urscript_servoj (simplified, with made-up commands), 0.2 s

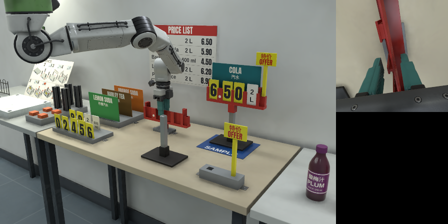R joints 29 98 -135 63 -58 56 -74, 919 -22 920, 0 0 -100, 100 9 0, 32. Torso joints 491. Base. Camera -177 -1060 1389, 70 65 -30, 67 -74 -2
servoj([0.5025, 1.7035, -2.3554, 1.1063, -1.0182, 0.9691, -1.2895])
rq_move(167)
set_torso([0.491])
set_base([0.000, 0.000, 0.0000])

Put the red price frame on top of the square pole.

rq_move(254)
set_base([0.000, 0.000, 0.0001])
